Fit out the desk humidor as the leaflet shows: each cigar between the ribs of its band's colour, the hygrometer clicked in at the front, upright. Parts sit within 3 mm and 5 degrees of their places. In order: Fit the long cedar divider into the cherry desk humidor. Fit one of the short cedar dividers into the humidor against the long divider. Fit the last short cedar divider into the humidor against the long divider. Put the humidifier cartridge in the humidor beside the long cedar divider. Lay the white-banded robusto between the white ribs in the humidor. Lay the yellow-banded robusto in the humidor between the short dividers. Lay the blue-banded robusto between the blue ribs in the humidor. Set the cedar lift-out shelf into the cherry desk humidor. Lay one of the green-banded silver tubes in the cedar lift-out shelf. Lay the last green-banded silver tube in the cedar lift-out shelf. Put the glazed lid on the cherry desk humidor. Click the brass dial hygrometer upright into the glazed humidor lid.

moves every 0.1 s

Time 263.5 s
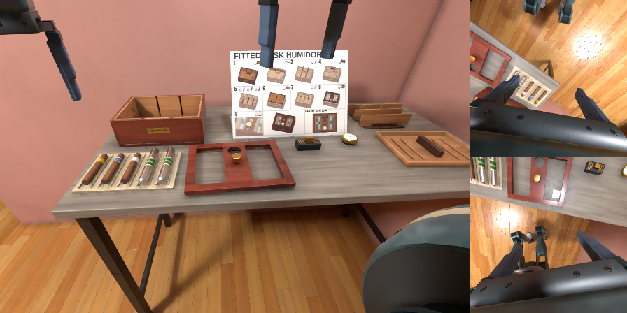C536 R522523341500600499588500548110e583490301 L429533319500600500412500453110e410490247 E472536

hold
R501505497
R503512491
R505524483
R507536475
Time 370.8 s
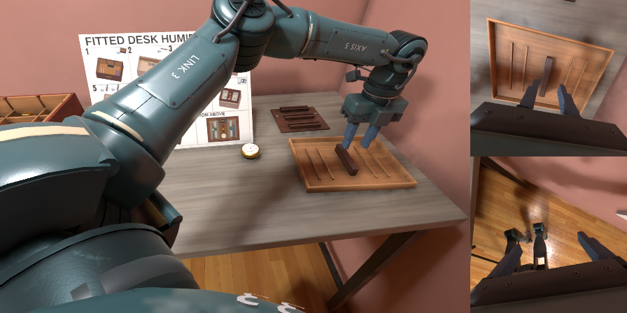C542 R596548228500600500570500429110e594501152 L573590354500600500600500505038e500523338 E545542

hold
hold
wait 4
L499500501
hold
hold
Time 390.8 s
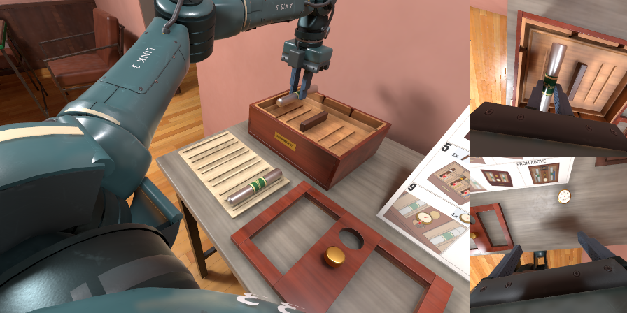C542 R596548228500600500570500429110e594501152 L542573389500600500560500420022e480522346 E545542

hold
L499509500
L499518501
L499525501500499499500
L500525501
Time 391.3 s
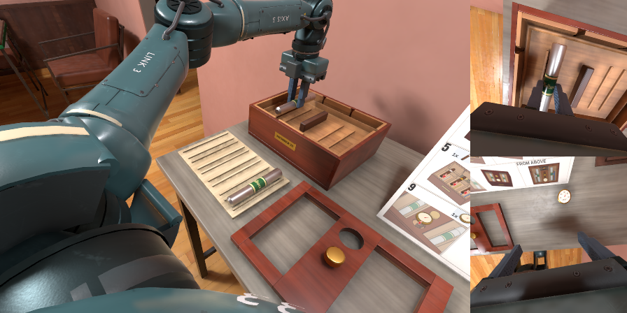C542 R596548228500600500570500429110e594501152 L541581389501600500560500420022e479525347 E545542

L500519500
L500512500
L500506500
hold
hold
L500500500500500500515
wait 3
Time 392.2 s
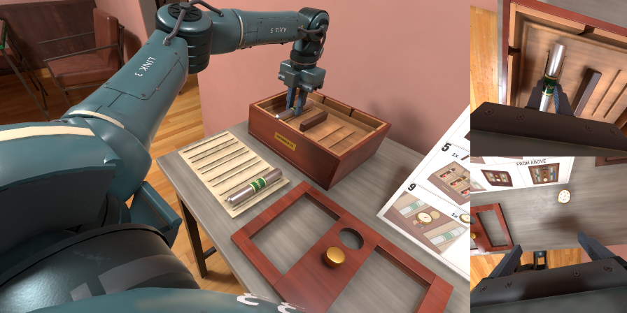C542 R596548228500600500570500429110e594501152 L542585389501600500560500420022e478528348 E545542

hold
hold
hold
hold
L500495500
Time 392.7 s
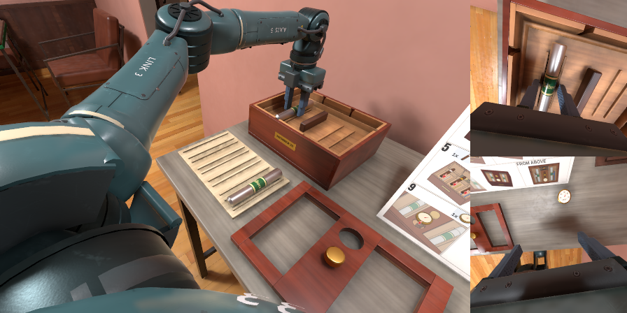C542 R596548228500600500570500429110e594501152 L542585389501600500560500420037e478528348 E545542

L500486500
L499472498
L497460495
L490463485e483478497
L479481470
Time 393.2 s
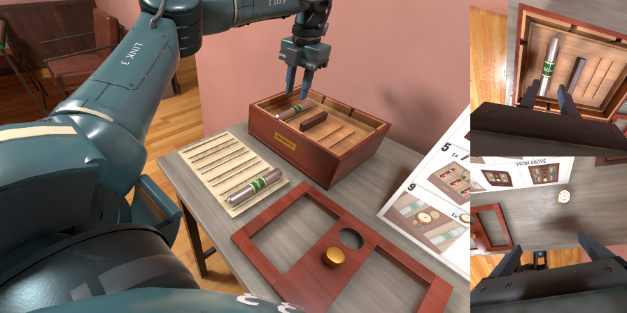C542 R596548228500600500570500429110e594501152 L539570385501600501560500420037e475521347 E545542

L470498459500501501500
L467507454
L469510452
L470512451
L471513450e462505495
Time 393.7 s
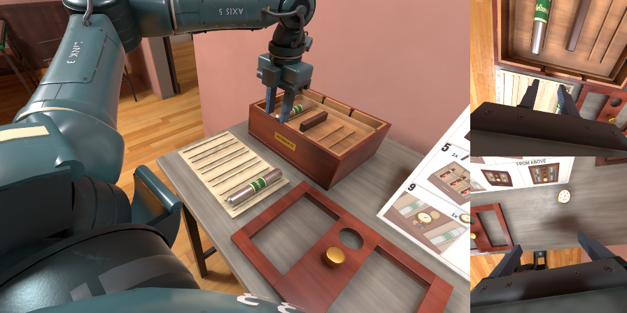C542 R596548228500600500570500429110e594501152 L522574361501600501560501420037e450520347 E545542

L473513450e467505494
L476515448
L479516448499501501500
L483519452
L488523460
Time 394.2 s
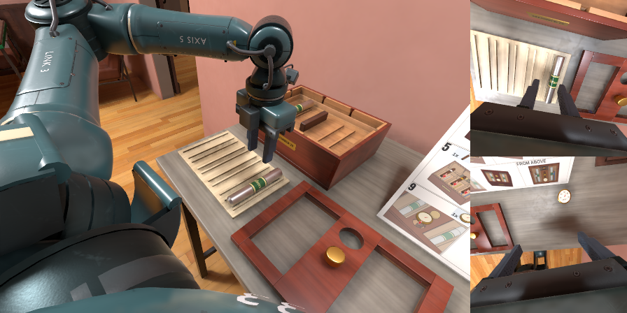C542 R596548228500600500570500429110e594501152 L511582335500600501559501419037e437523344 E545542

L493524472
L497519487
L500513497
hold
L500502500
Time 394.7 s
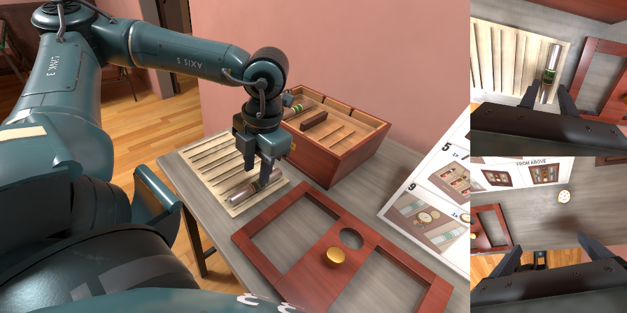C542 R596548228500600500570500429110e594501152 L510589330500600501559501419037e437526345 E545542

L500500500
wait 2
L500507500
L500514499e502501501
L499519499e503501501
L500519500
